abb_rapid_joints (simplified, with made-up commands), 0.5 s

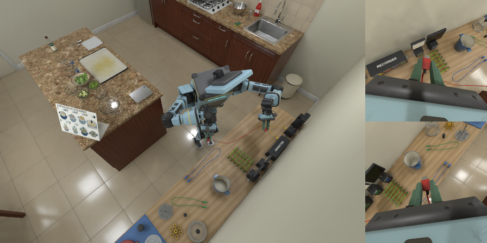R joints 128 47 -81 121 -104 102 85, 486 -226 391, 59 -15 -80, -26 -96 -1, 20. L joints 114 55 -68 114 -105 83 43, 542 237 392, 64 -16 -75, -25 -97 -1, 20. Torso joints 468. Base. Camera 1005 -576 1643, -50 14 -85, 31 95 -2
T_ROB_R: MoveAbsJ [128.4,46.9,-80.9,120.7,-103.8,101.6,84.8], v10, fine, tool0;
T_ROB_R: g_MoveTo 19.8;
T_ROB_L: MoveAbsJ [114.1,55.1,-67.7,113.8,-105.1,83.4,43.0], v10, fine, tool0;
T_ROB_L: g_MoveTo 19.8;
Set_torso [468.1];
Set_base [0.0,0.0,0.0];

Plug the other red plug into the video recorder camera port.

T_ROB_R: MoveAbsJ [128.5,46.8,-80.9,120.7,-103.8,101.7,84.8], v400, fine, tool0;
T_ROB_R: g_MoveTo 0.2;
T_ROB_L: g_MoveTo 0.1;
Set_base [-19.2,51.7,13.6];
